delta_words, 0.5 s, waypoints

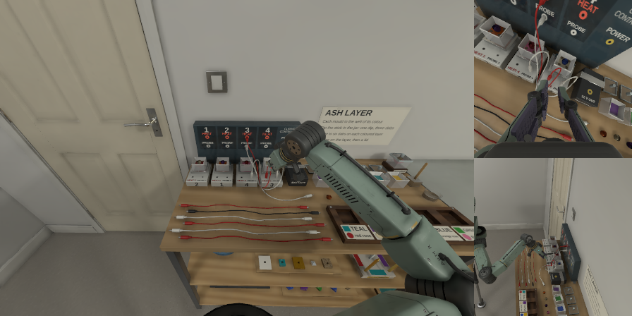R 147 392 487, -5 80 59, 91 -20 36, 18. Base. Camera 1344, 0 59 81, 100 0 0

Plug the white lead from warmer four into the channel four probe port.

R right 47 up 3 near 7 tipnear 18 cw 45 tipleft 21 B500500500
